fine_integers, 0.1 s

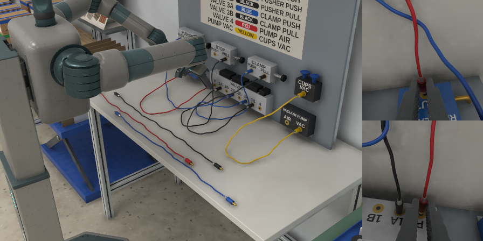R 771 149 66, 57 6 -82, -10 99 0, 13. L 751 340 66, 56 5 -82, -9 100 0, 13. Base. Camera -260 -1380 979, 43 75 -51, 86 -51 -3
77113,14870,6633,-1270,25332,437,1329,75128,34026,6575,-1144,25372,342,1336,0,0,0

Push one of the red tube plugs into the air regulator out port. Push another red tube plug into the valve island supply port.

78870,15026,6723,-1278,25305,455,29,76961,34215,6659,-1134,25359,328,27,19,-1,2
